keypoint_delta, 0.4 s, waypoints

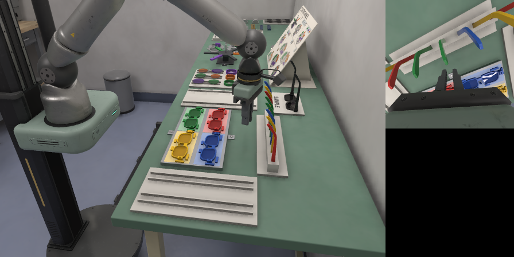R 150 443 785, 1 100 0, -51 1 -86, 14. Camera 522, -1 51 86, 100 3 0

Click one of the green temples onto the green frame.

R529493477489500503512500494
